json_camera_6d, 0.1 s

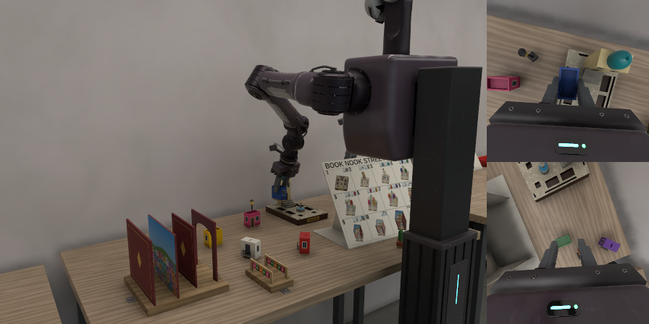R 449 -9 1697, -28 95 11, -21 -18 96, 37. L 147 107 1615, -20 88 44, 78 -13 61, 31. Base. Camera 532, -2 -98 -19
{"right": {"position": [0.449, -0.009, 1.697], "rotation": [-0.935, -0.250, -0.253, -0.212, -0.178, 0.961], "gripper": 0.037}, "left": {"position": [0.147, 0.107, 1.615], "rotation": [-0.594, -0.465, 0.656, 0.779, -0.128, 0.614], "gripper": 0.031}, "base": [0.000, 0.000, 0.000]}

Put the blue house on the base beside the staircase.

{"right": {"position": [0.449, -0.010, 1.697], "rotation": [-0.935, -0.250, -0.253, -0.212, -0.178, 0.961], "gripper": 0.037}, "left": {"position": [0.150, 0.126, 1.630], "rotation": [-0.507, -0.476, 0.719, 0.847, -0.119, 0.518], "gripper": 0.000}, "base": [0.000, 0.000, 0.000]}
